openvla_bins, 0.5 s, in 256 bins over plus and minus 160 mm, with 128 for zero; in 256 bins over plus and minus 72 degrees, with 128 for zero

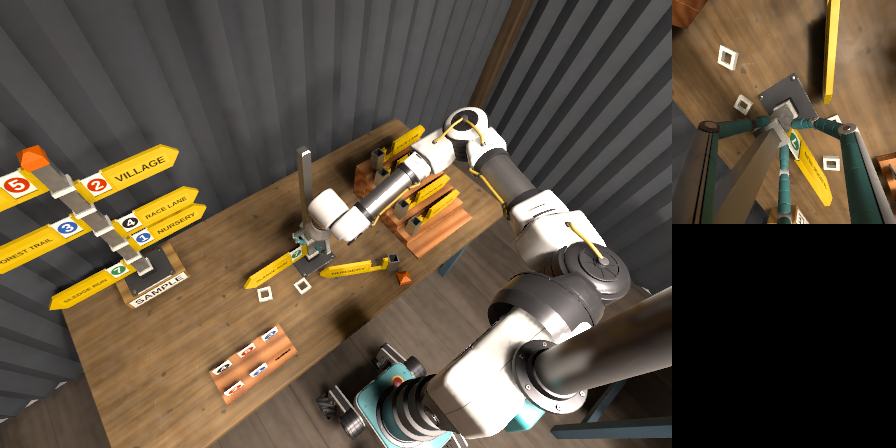R -73 58 1106, -18 33 93, -40 83 -38, 39, tips 0 -30 199, 16 9 197, -25 15 199. Base. Camera 1104, 3 -53 -84

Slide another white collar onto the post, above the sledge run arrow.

128 131 134 128 128 128 34 128 128 128 128 128 128 128 128 128 128 128 128
